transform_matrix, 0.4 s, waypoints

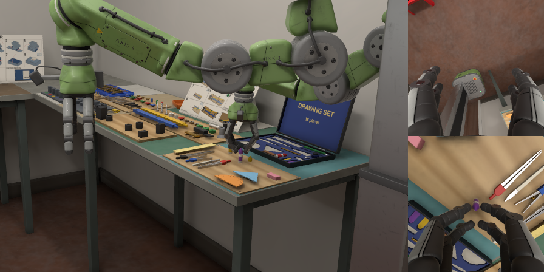R 564 -73 44, 0 0 -100, 68 74 0, 16, tips 18 -16 147, 18 16 146, -18 10 145, -18 -10 144. L 320 531 217, 0 0 -100, 92 -38 0, 126, tips 18 74 147, 18 -74 147, -18 -74 147, -18 74 147. Base. Camera -635 862 495, 80 -53 -26, -55 -84 3
right matrix: -0.737 0.676 -0.001 0.564 0.676 0.737 -0.001 -0.073 0.000 -0.002 -1.000 0.044; gripper: 0.016; thumb: 0.018 -0.016 0.147; index: 0.018 0.016 0.146; middle: -0.018 0.010 0.145; ring: -0.018 -0.010 0.144
left matrix: 0.381 0.925 -0.004 0.320 0.925 -0.381 -0.002 0.531 -0.003 -0.003 -1.000 0.217; gripper: 0.126; thumb: 0.018 0.074 0.147; index: 0.018 -0.074 0.147; middle: -0.018 -0.074 0.147; ring: -0.018 0.074 0.147
base: 0.000 0.000 0.000

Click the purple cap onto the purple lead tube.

right matrix: -0.747 0.665 0.004 0.564 0.665 0.747 -0.003 -0.073 -0.005 0.000 -1.000 0.049; gripper: 0.018; thumb: 0.018 -0.017 0.146; middle: -0.018 0.016 0.147; ring: -0.018 -0.016 0.146
left matrix: 0.383 0.924 0.000 0.320 0.924 -0.383 -0.006 0.531 -0.005 0.002 -1.000 0.216
